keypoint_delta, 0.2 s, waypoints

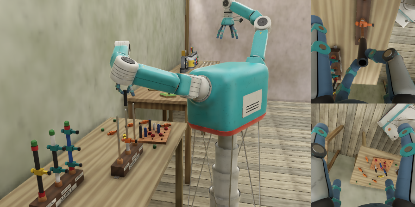R 476 114 1960, 0 100 0, -70 0 -71, 126, tips 0 -73 123, 72 0 123, 0 72 123, -72 0 123. L -159 334 1380, 1 100 1, 83 -1 56, 13, tips 0 13 122, 80 0 120, 0 -13 123, -81 0 120. Base. Camera 728, -1 28 96, 100 2 0

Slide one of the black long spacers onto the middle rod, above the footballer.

R500500500 L499523498489500495510500509t500494497i504500497m500508497r495500497 B500500500
